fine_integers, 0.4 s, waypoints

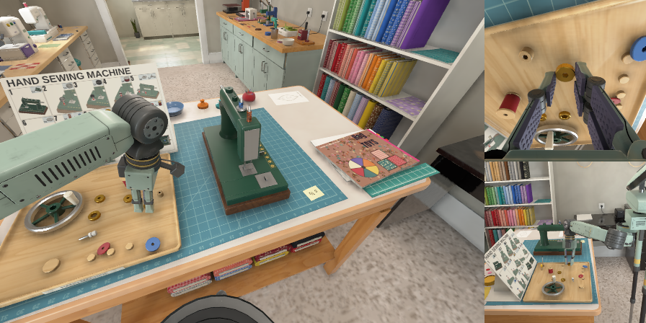R 602 121 54, 5 27 -96, -98 18 0, 24. Base. Head -17 43. Camera 235 -24 481, 70 -22 -68, -30 -96 0
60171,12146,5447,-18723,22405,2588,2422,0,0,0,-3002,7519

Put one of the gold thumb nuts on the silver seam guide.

58181,-1400,9357,-19765,21748,1011,2099,-10,13,1,-3002,7519
